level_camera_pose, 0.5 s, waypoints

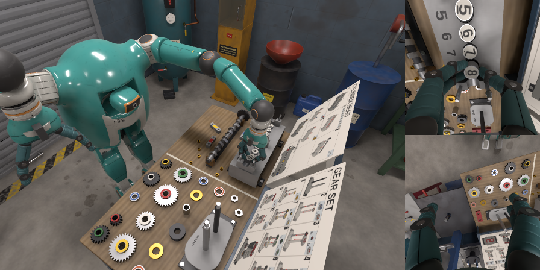R -337 424 348, 0 100 0, 69 0 73, 126, tips 0 -75 146, 12 74 147, -12 74 147. L 194 689 586, -1 100 2, 75 2 -66, 19, tips 0 18 145, 12 -16 147, -12 -19 146. Base. Camera 1629, 1 70 72, 100 -1 0
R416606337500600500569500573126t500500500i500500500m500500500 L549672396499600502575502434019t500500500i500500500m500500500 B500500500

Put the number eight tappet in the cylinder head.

L549677397500600503575502434004t500489496i500509497m500508497
